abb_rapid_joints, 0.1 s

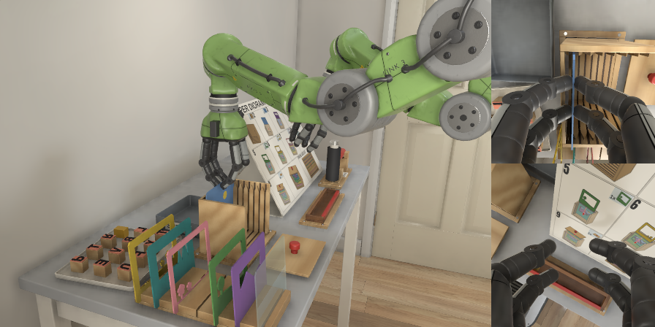R joints 18 -24 39 106 65 -129 96, 450 -236 180, 37 21 -91, 49 -87 0, 34, tips 18 -25 147, 18 25 147, -18 25 147, -18 -25 147. L joints -23 22 24 61 130 135 152, 553 1 139, 0 0 -100, -100 0 0, 0, tips 18 7 146, 18 -7 146, -18 -7 147, -18 7 146. Torso joints 802. Base. Camera 189 748 427, 37 -88 -29, -92 -39 1
T_ROB_R: MoveAbsJ [18.2,-24.1,39.1,106.1,65.2,-129.1,96.1], vmax, fine, tool0;
T_ROB_R: g_MoveTo 33.9;
T_ROB_R: Set_thumb [18.4,-25.0,146.7];
T_ROB_R: Set_index [18.4,25.0,146.7];
T_ROB_R: Set_middle [-18.4,25.0,146.7];
T_ROB_R: Set_ring [-18.4,-24.9,146.7];
T_ROB_L: MoveAbsJ [-22.6,21.5,24.0,60.9,129.7,135.0,152.0], vmax, fine, tool0;
T_ROB_L: g_MoveTo 0.0;
T_ROB_L: Set_thumb [18.5,7.3,145.9];
T_ROB_L: Set_index [18.4,-7.5,146.5];
T_ROB_L: Set_middle [-18.4,-7.2,146.6];
T_ROB_L: Set_ring [-18.4,7.3,146.5];
Set_torso [802.3];
Set_base [0.0,0.0,0.0];

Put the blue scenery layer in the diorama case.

T_ROB_R: g_MoveTo 34.4;
T_ROB_R: Set_thumb [18.4,-25.4,146.3];
T_ROB_R: Set_index [18.4,25.3,146.8];
T_ROB_R: Set_middle [-18.4,25.3,146.8];
T_ROB_R: Set_ring [-18.4,-25.3,146.8];
T_ROB_L: g_MoveTo 0.8;
T_ROB_L: Set_thumb [18.4,8.6,144.9];
T_ROB_L: Set_index [18.4,-8.9,145.5];
T_ROB_L: Set_middle [-18.4,-8.7,145.7];
T_ROB_L: Set_ring [-18.4,8.7,145.6];
Set_base [0.2,-0.1,0.0];
